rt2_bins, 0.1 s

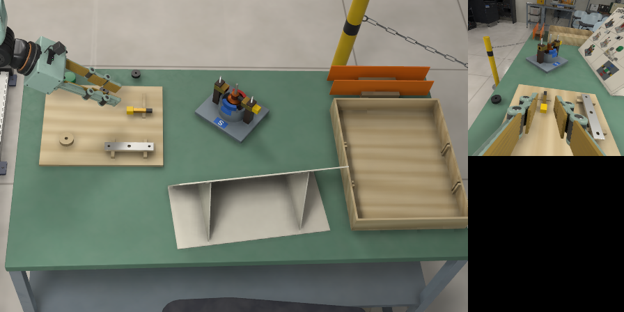R 775 158 102, 73 -40 -55, -48 -88 0, 36. Base. Camera 249 -1007 1740, 37 42 -83, 84 -53 10

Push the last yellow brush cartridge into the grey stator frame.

0 130 127 125 128 128 128 203 128 128 128
